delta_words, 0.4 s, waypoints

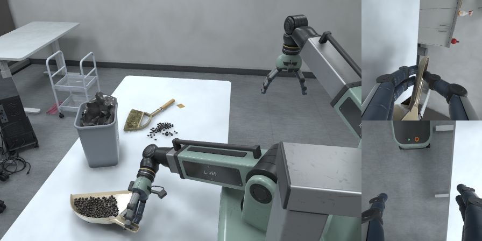R 383 525 1037, 0 100 0, -99 0 16, 126, tips 0 -75 146, 12 74 147, -12 74 147. L -168 753 609, -26 36 -90, -3 -93 -37, 6, tips 0 9 144, 12 -12 146, -12 -15 146. Camera 832, -1 53 84, 100 1 0

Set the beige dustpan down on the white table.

R right 0 L up 5 tipaway 0 close 6t500470481i500525487m500526487
